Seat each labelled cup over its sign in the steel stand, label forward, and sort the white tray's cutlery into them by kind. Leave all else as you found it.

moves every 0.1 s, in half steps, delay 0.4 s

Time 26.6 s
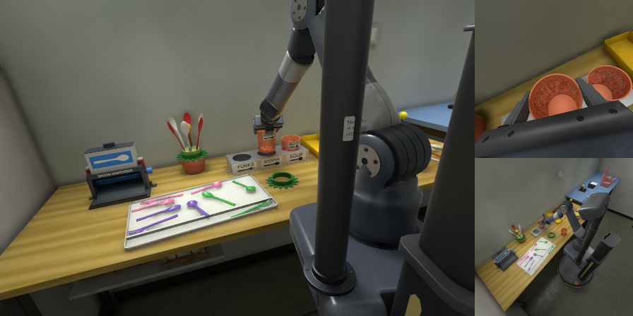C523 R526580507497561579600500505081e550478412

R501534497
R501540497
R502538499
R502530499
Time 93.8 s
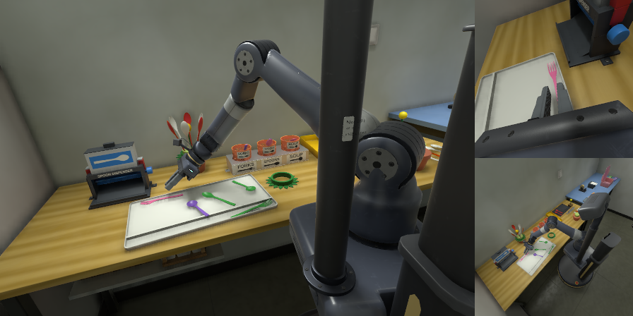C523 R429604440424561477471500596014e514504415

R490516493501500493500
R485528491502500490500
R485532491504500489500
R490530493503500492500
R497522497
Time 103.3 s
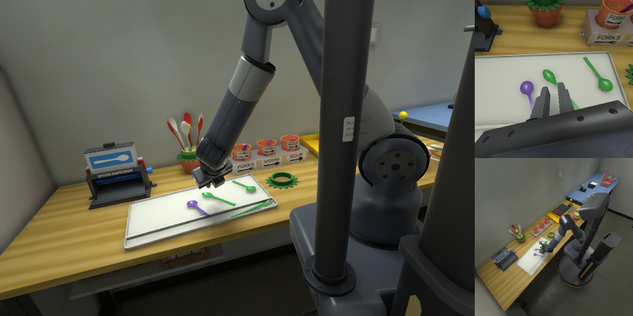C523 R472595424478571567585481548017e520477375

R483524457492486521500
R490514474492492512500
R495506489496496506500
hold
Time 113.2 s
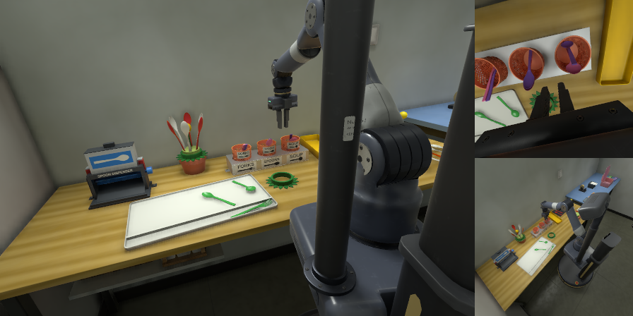C523 R540573492499600504593500538018e558476413

R433532430526484513500
R434536431526484513500
R436538432524482513500
R435540431520482515500
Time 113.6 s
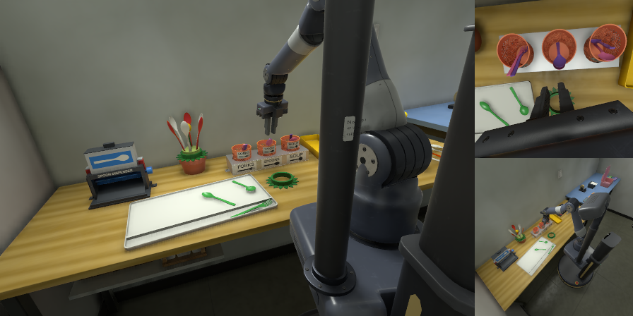C523 R524576477489596524587498549018e556468398

R436540432518482516500
R434542433518480516500
R434542431517480519500
R429542427515480519500
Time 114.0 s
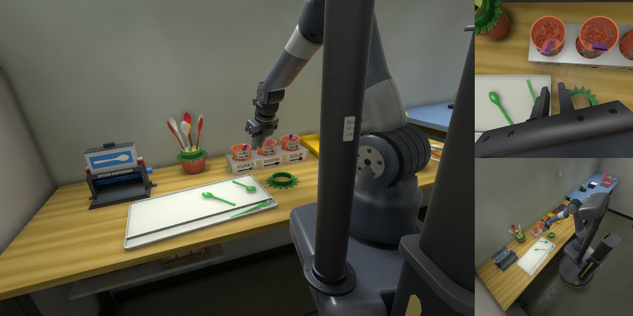C523 R510584461476589539580496560018e552467392

R428540425514478520500
R435538429513480518500
R442536436511482519500
R456526452507484516500
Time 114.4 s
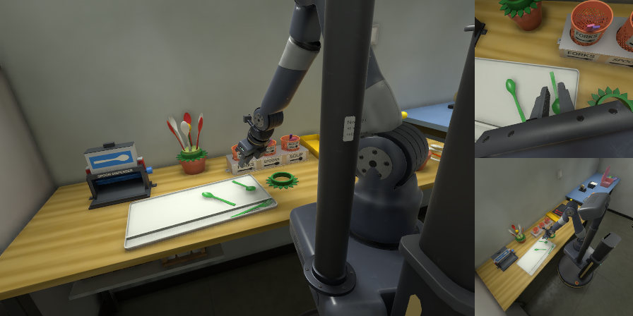C523 R496594447459579545571497570018e541471394

R470518468503488512500
R483510481503494507500
R494504492502498504500
hold
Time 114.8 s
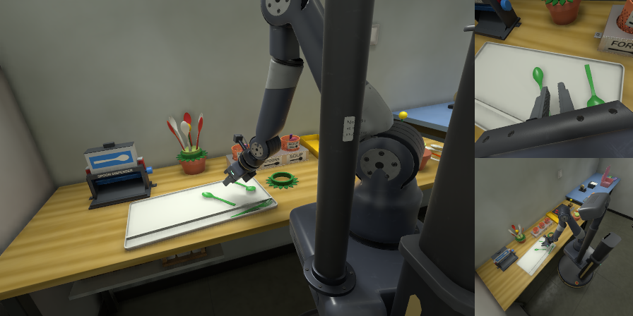C523 R482602432443568545561499579018e527479396

hold
hold
hold
hold
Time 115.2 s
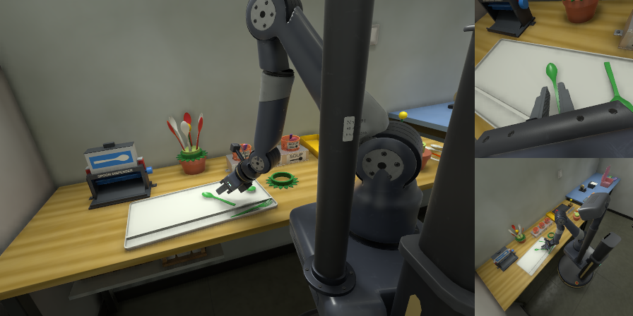C523 R479604429438565544558500582018e523482397

R501498502
hold
R503500501
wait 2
R498508501
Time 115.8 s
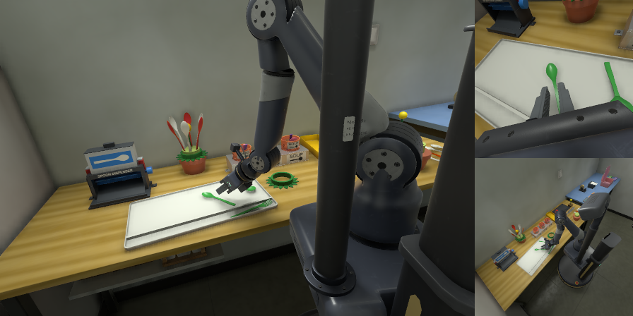C523 R479604429438565544558500582018e524482397

R494518505
R490528507
R492534506500498500497
R495532502500498500496
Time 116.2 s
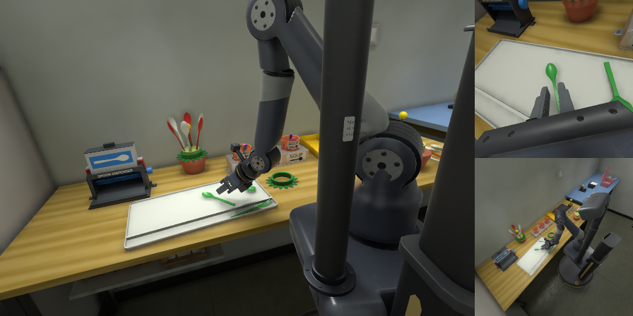C523 R479605429438565544558500582018e523482398

R498524501
R502512499500500500497
hold
R502502499500500500497
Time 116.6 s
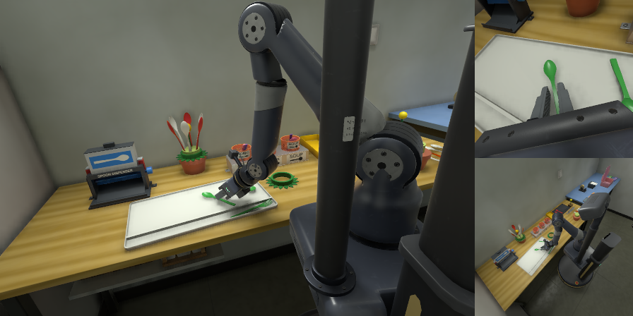C523 R476611431438565543557500582014e518489402

R502502499
hold
hold
hold
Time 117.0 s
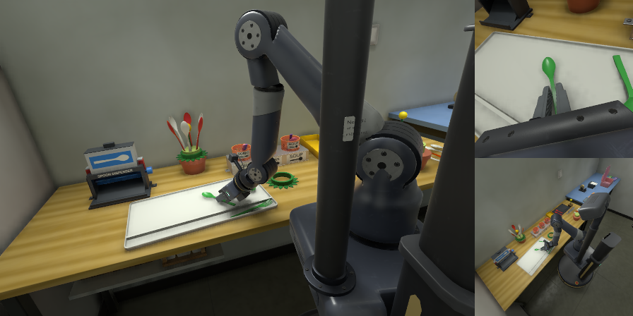C523 R476613431437565543557500582008e516490402

R502500499499500498500
R502488499498500496500
R504472500496502495500
R511444506495504494500
R521424512491506491500
R538414526490510487500
R553416539489516485500
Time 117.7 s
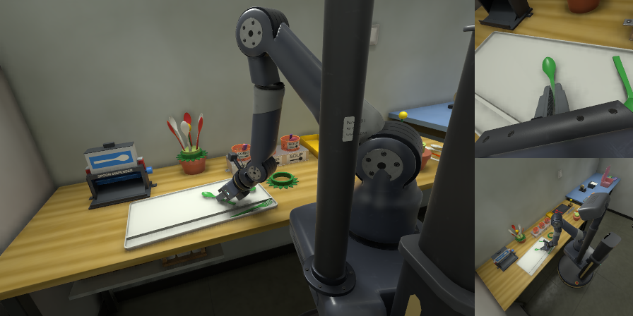C523 R476610431439567543557500582008e519487400

R564420548486522484500
R570428552484524485500
R575432558485526487500
R578440559485526487500
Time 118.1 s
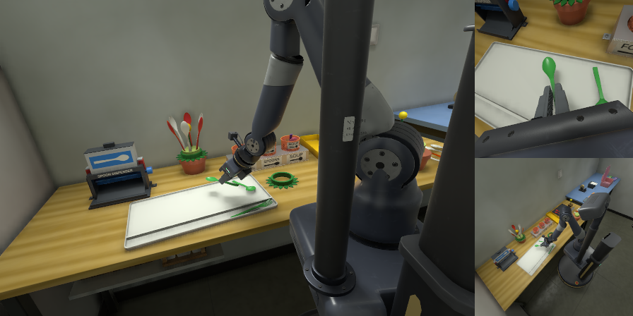C523 R484593436449575542564500577008e538471391

R581442562483528486500
R582444564481530487500
R580450565479530488500
R575456563479528488500
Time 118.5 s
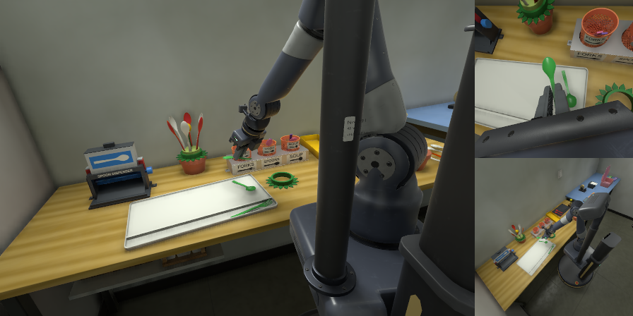C523 R499578448465584541577501564008e554463383

R558468555482522489500
R542480544485516491500
R534488537486514493500
R533488538486514493500
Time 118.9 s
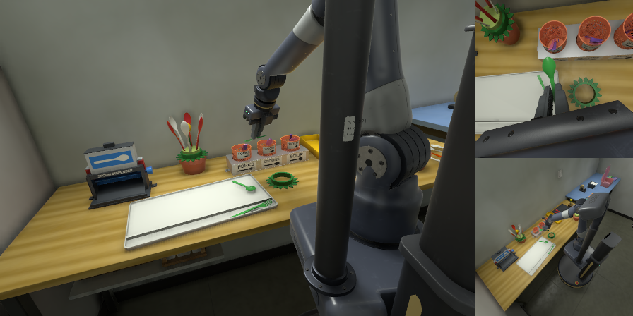C523 R516567461481592533589501546008e560462382

R529494540486512493500
R525500541486510493500
R524502542484508494500
R523504545482508495500
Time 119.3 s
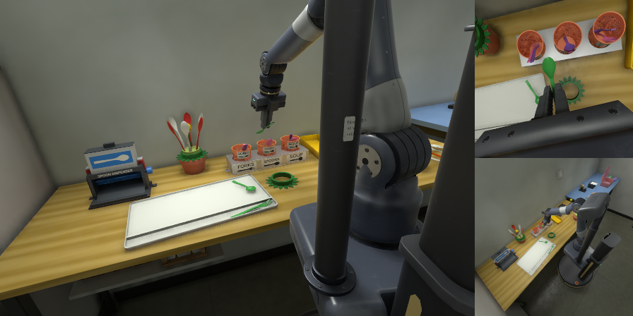C523 R524563470490597524594501535008e560464389

R514518555481508493500
R507534563480506494500
R501534550485504496500
R497524528492500497500
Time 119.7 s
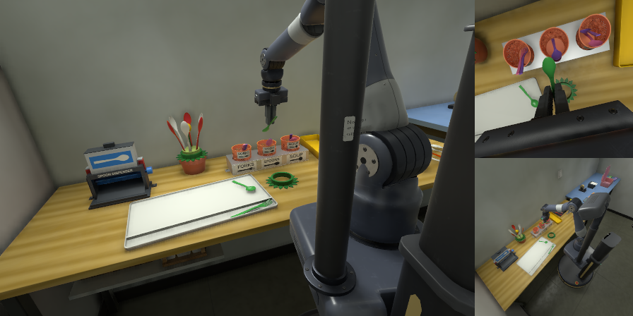C523 R529563480496599512596500528008e558469401

R498510510497500499500
hold
hold
hold
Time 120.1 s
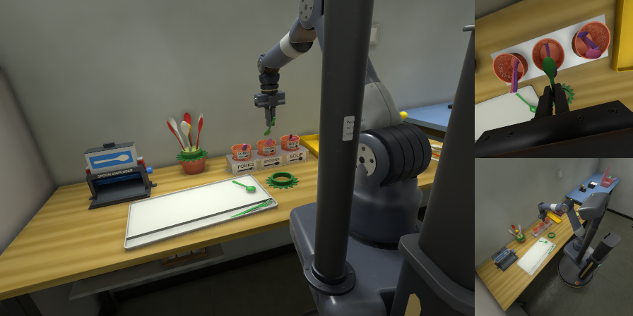C523 R530570490500600500597500525008e554479416

hold
hold
hold
R501498497
hold
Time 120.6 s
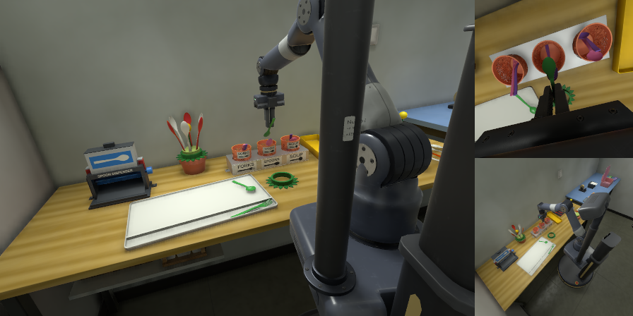C523 R529570491500600500597500525008e554479416

hold
R501504502496500500500
R500512504490500498500
R497528512485500496500
R496538520480498494500
R496548524473498495500
R494550525473500493500
R496544520478500495500
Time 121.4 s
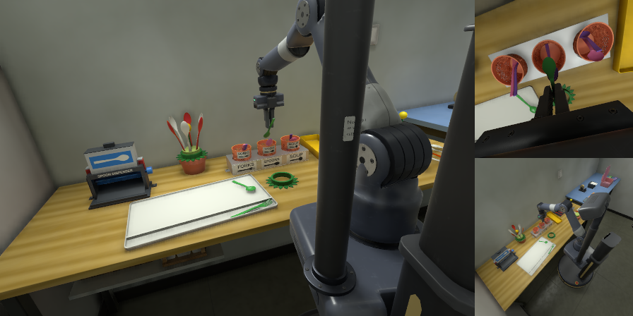C523 R529572492501600495597500525008e552484421

R498538514483500497500
R499532512488500497500
R498532510492500497500
R501528506495500498500
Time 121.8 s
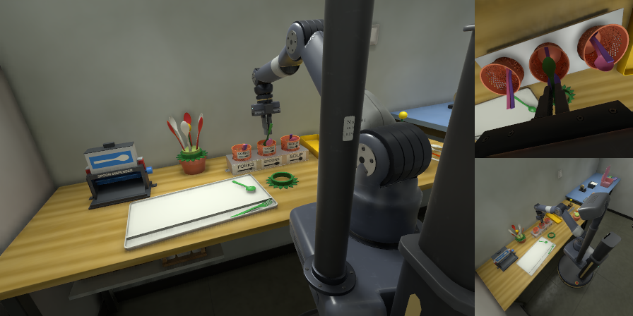C523 R527583497506597476597500525008e548502435

R502522504497500499510
hold
R502506499500500500500
R501500497
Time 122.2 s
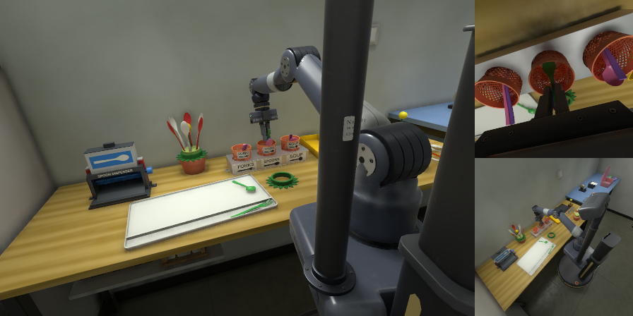C523 R527590500508594468597500525008e546513441

R501496497
R502484499503500501500
R502470499505500502500
R498446495513498505500
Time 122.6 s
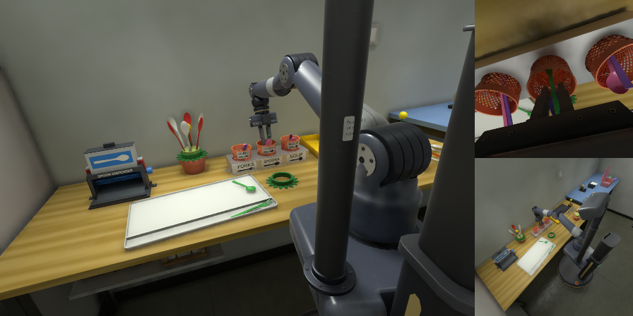C523 R527593500509594467597500525018e546514442

R492426488521496508500
R485432472527494512500
R482454460529492515500
R483474457526492513500
